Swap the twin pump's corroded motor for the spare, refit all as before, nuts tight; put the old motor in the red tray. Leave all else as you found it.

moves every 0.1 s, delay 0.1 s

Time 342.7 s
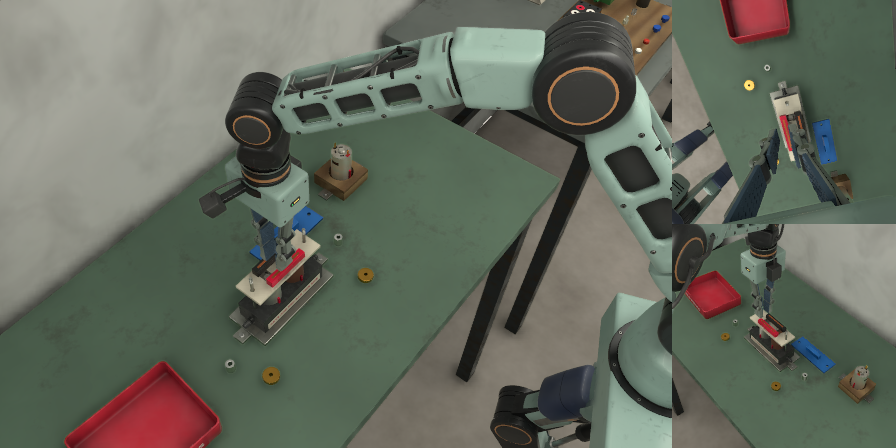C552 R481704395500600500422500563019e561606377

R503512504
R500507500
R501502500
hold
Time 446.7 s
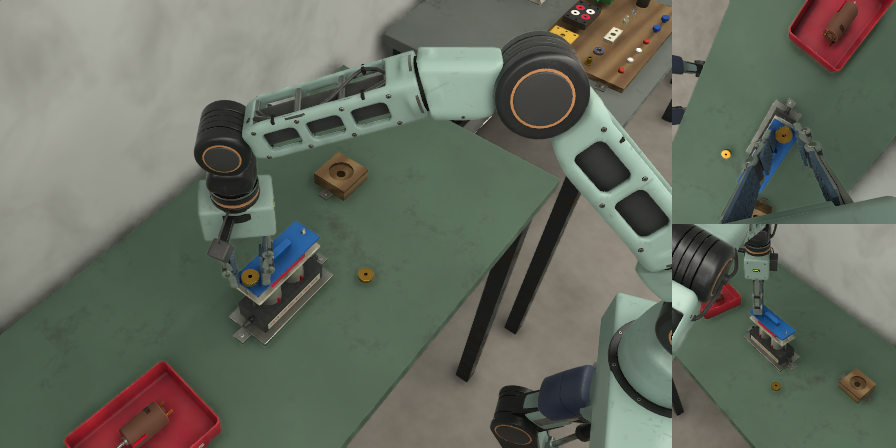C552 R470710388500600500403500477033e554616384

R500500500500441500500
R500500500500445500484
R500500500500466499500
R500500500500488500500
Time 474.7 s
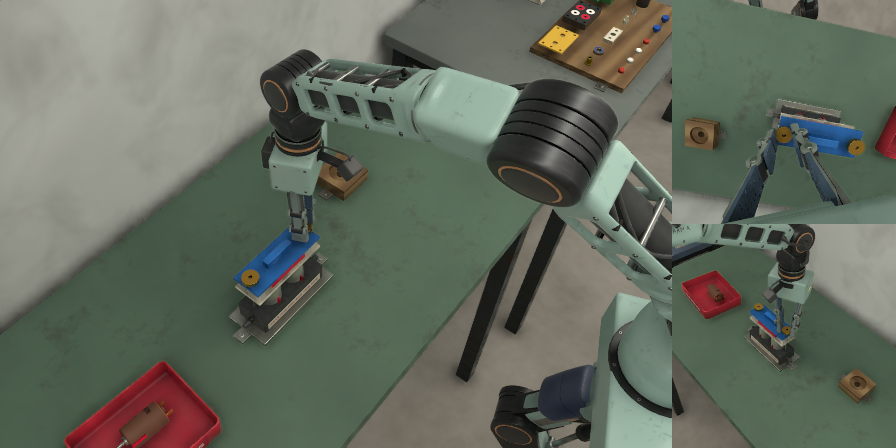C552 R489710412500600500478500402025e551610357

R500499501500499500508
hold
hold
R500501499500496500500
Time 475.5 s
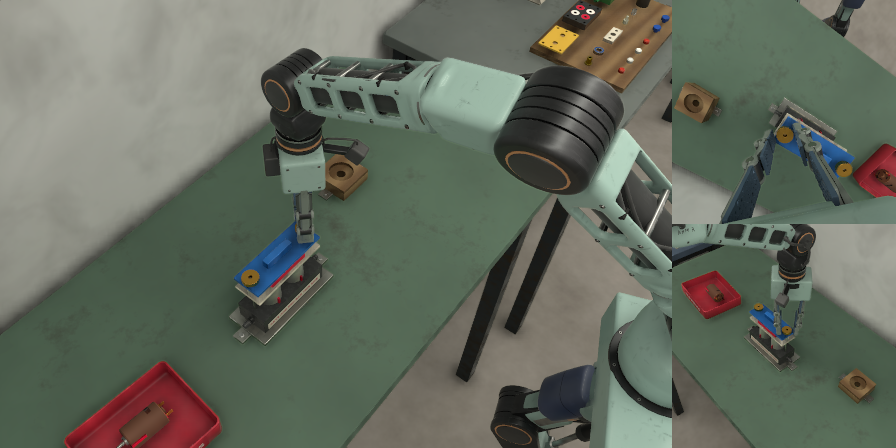C552 R489709412500600500526500403033e553609360

R500500500500441500500
R500500500500441500500
R500500499499441500500
R500500499499441500500
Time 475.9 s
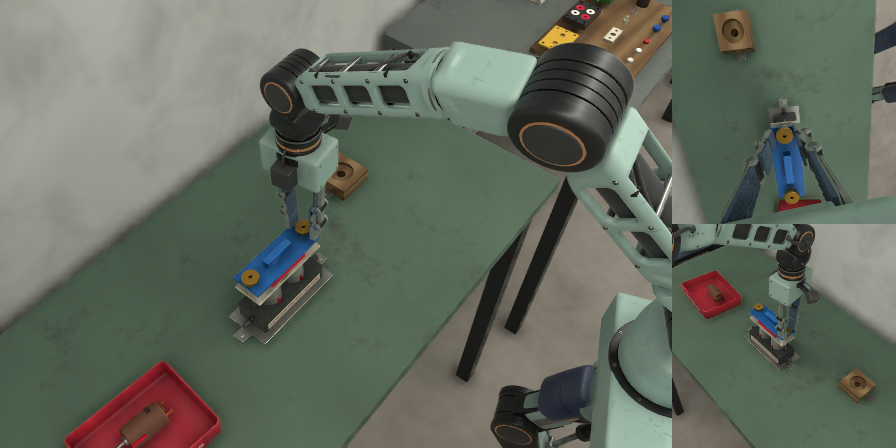C552 R489709412500600501592500460033e556607365

R500500500500441500500
R500500500500441500500
R500500500500441500500
R500500500500441500500
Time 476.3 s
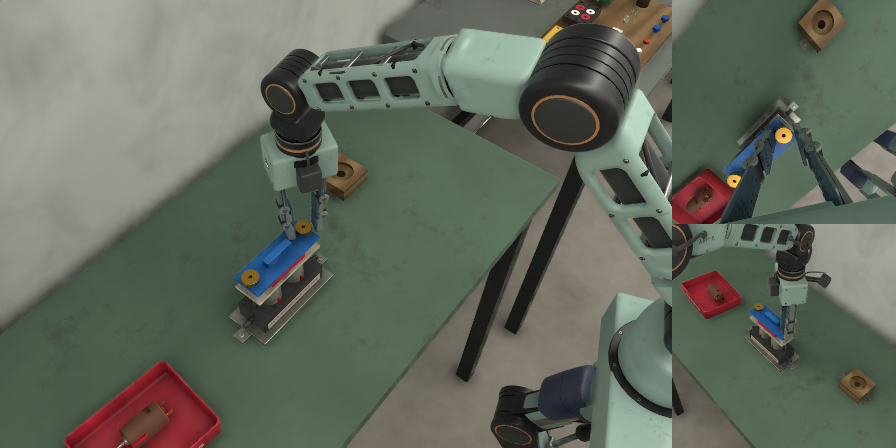C552 R489710412500600500588500547033e559606371

R500500500499441499500
R500500500499441499500
R500501500500441500500
R500500500500441500500
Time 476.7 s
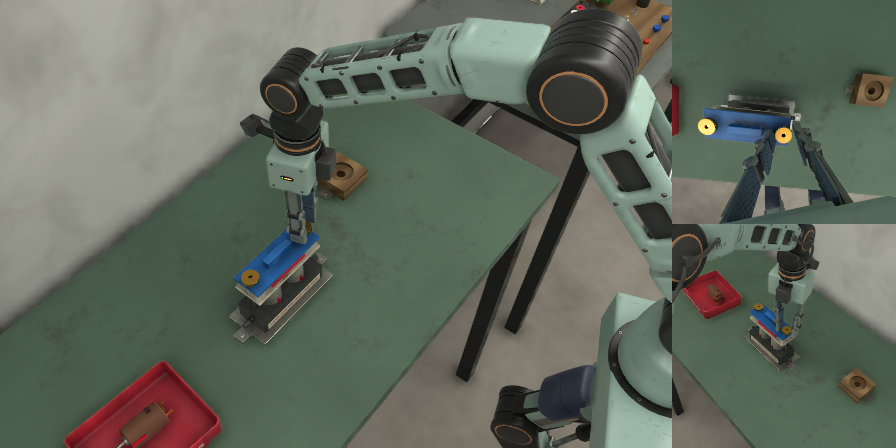C552 R489709412500600500519500598033e562606377

R500500500500441500500
R500501500500442500500
R500500500500441500500
R500500500499441500500
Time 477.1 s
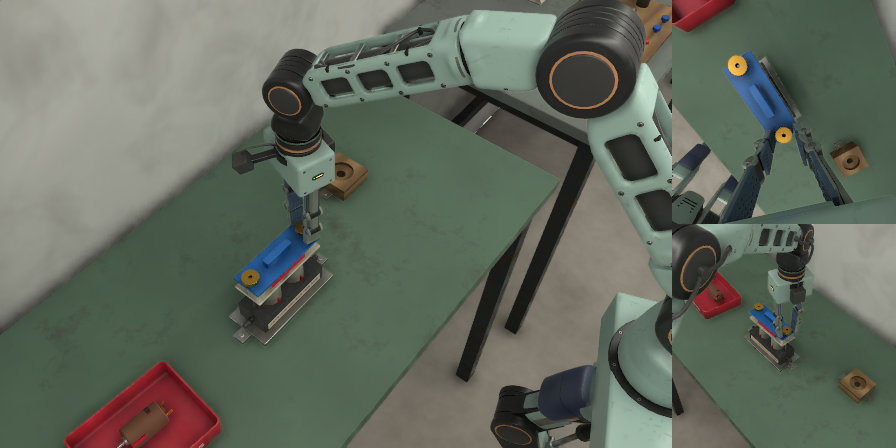C552 R489710412500600501435499576033e565606382

R500500500499441500500
R500500500500441500500
R500500500500441500500
R500500500500441500500
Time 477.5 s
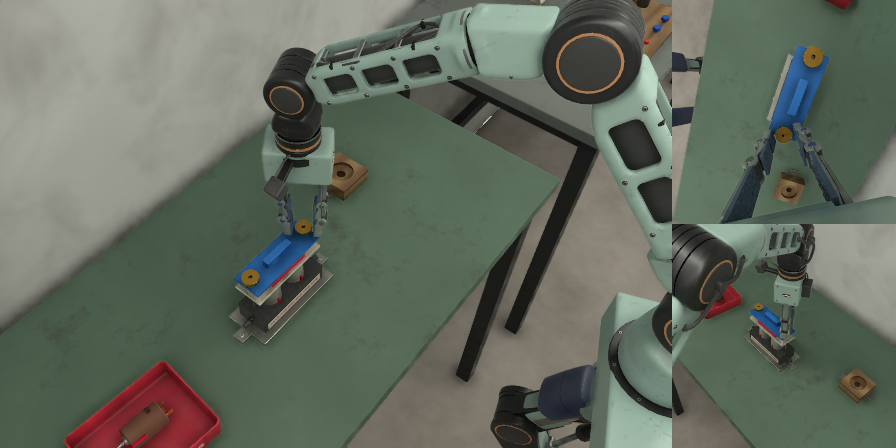C552 R489709412500600500400500497033e567607388

R500500501500440500500
R501500500500446500485
R500500500500466500500
R500501500500488500500
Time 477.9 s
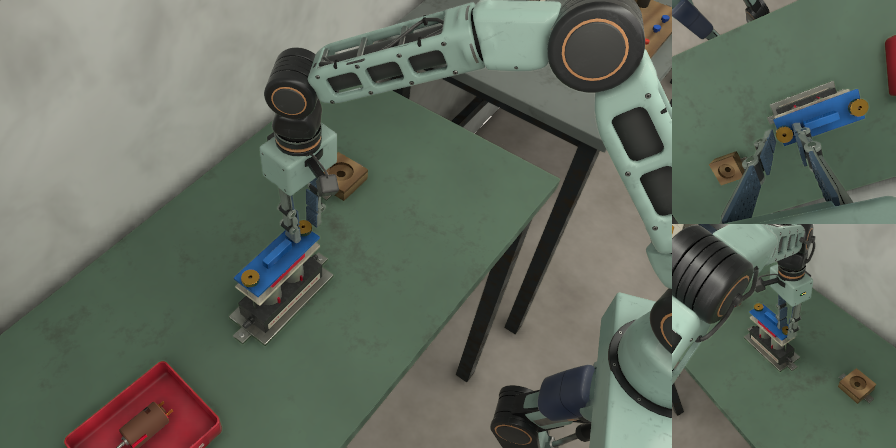C552 R489709412500600500435500424029e569609394

hold
hold
hold
R500500500500504500490
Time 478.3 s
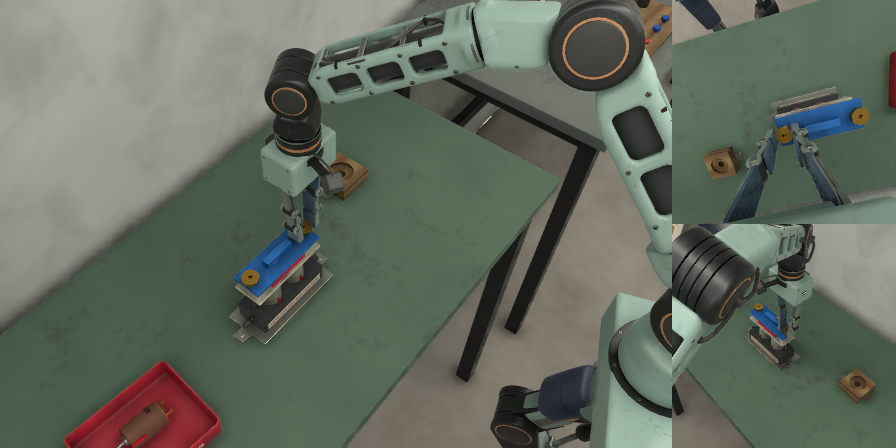C552 R489709412500600500438500421025e570609394

R500500500500525500500
R500500500500547500500
R500500500500557500500
R500500500500559500500
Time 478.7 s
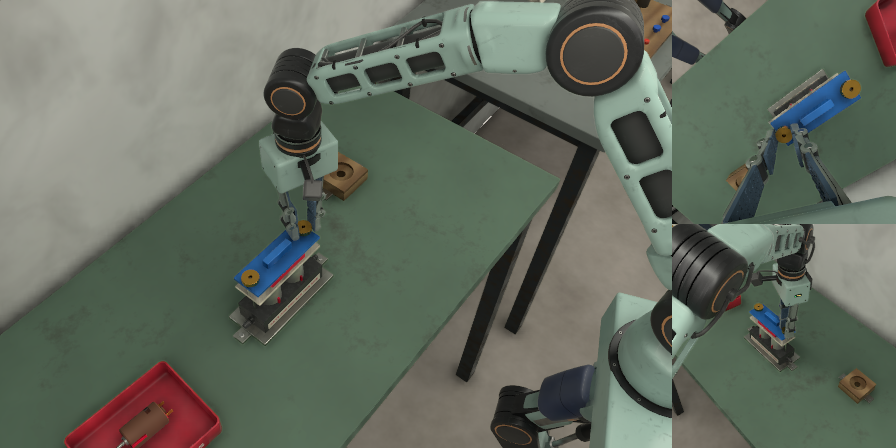C552 R489709412500600500409500459025e569608392

R500500501500559500500
R500500501500558500500
R500500501501559500500
R500500501501559500500
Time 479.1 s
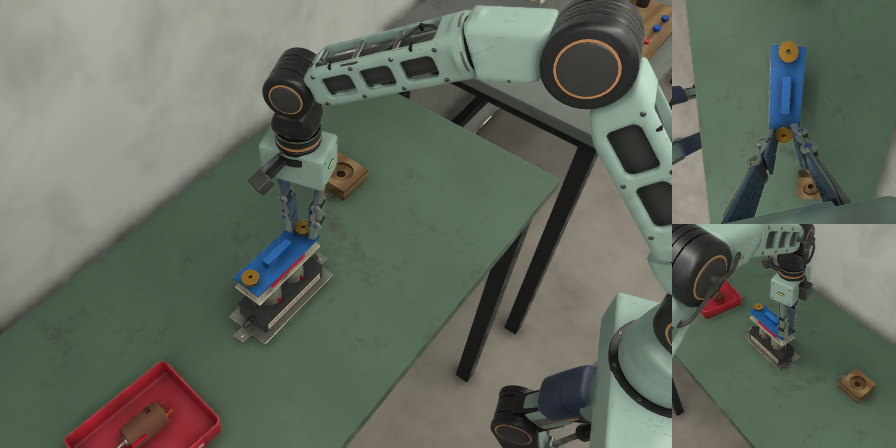C552 R489709412500600500411500545025e566607386

R500500501501560500500
R500500501501558500500
R500500501501559500500
R500500501501559500500
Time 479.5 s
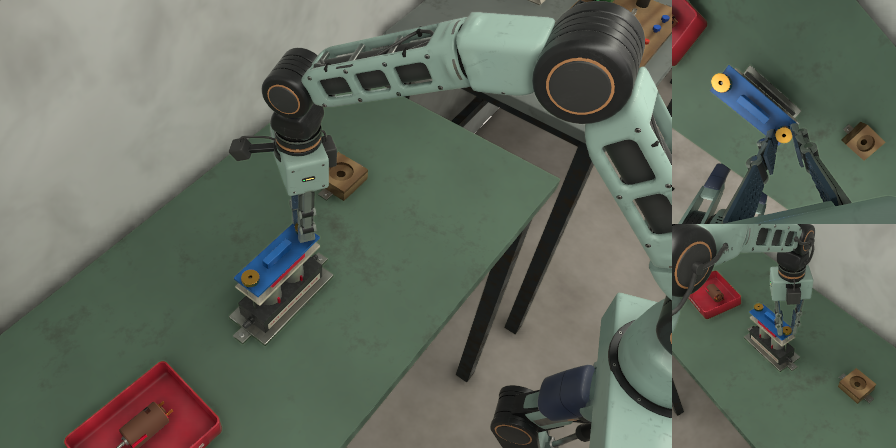C552 R489710412500600500480500598025e564606380

R500500501501559500500
R500500501501559500500
R500500501501559500500
R500500501501559500500
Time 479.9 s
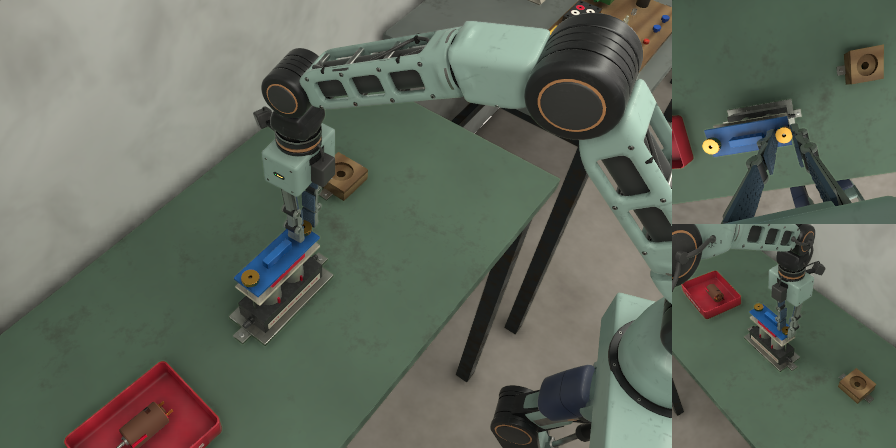C552 R489710412500600500564501577025e561606375

R500500501500558500500
R500500501500559500500
R500500501501559500500
R500500501501559500500
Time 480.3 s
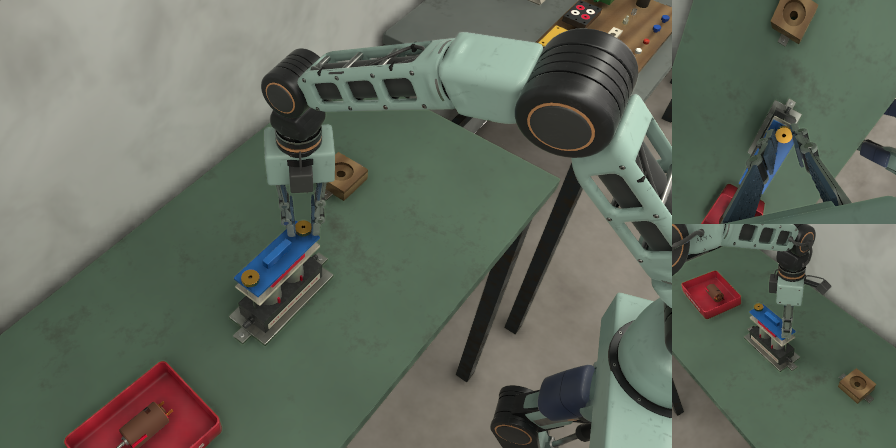C552 R489710412500600500600500497025e558606370

R500500501500559500500
R500500501500559500500
R500500501501559500500
R500500501501559499500
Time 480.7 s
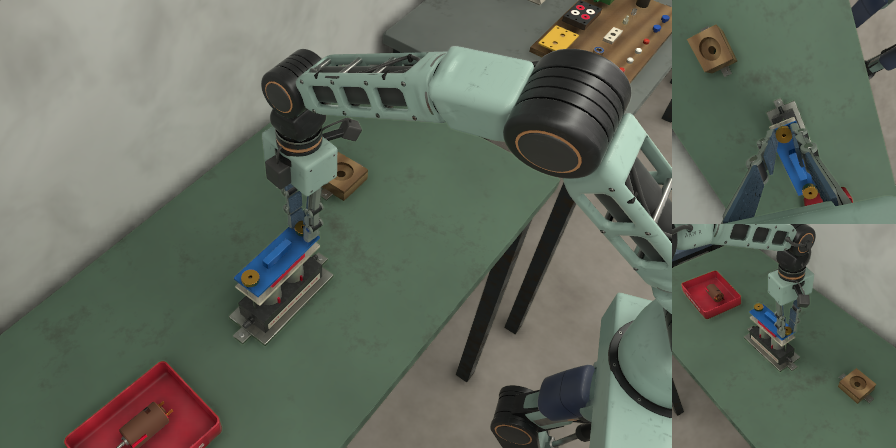C552 R489710412499600500560500420025e555608364

R500500501500558499500
R500499501500554500500
R500499501500534500500
hold
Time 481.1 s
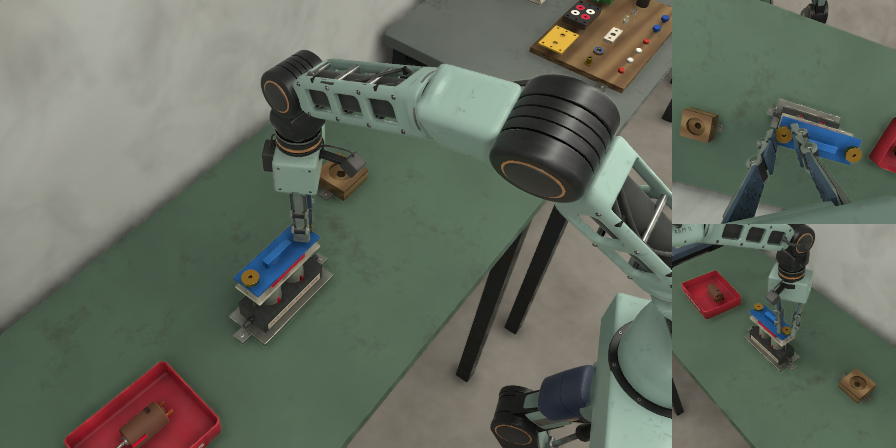C552 R489710412500600500483500401025e552610358

hold
hold
R500499501500500500510
R500499501500500500508
hold
